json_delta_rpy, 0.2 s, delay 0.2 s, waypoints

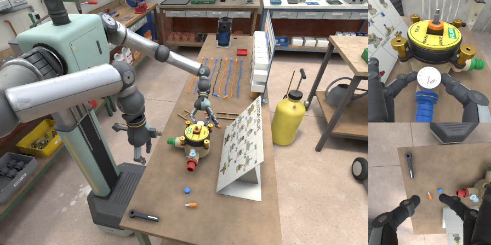R 452 -298 289, 1 0 -100, -1 100 0, 32, tips 0 -26 145, 23 98 133, 0 24 147, -23 103 129. L 582 103 114, 5 -88 -48, -100 -6 0, 36, tips 0 27 144, 23 -89 140, 0 -27 146, -23 -87 140. Base. Camera 723 -735 857, -20 73 -65, 97 23 -5

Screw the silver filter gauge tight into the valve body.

{"right": {"position": {"x": 0.4, "y": -1.7, "z": -0.5}, "rotation": {"roll": 0.0, "pitch": -0.2, "yaw": -0.1}, "grip": 0.26, "thumb": {"thumb_x": 0.0, "thumb_y": 0.2, "thumb_z": -0.2}, "index": {"index_x": 0.0, "index_y": 4.6, "index_z": -4.7}, "middle": {"middle_x": 0.0, "middle_y": -0.3, "middle_z": -0.1}, "ring": {"ring_x": 0.0, "ring_y": -1.6, "ring_z": 1.0}}, "left": {"position": {"x": 2.5, "y": 0.7, "z": -1.0}, "rotation": {"roll": 0.7, "pitch": -0.1, "yaw": -10.5}, "grip": 0.18, "thumb": {"thumb_x": 0.0, "thumb_y": 0.2, "thumb_z": -0.8}, "index": {"index_x": 0.0, "index_y": 0.4, "index_z": -0.1}, "middle": {"middle_x": 0.0, "middle_y": -0.6, "middle_z": -0.1}, "ring": {"ring_x": 0.0, "ring_y": -0.1, "ring_z": -0.7}}, "base": {"forward": 0.0, "left": -0.4, "turn_left": 0.0}}
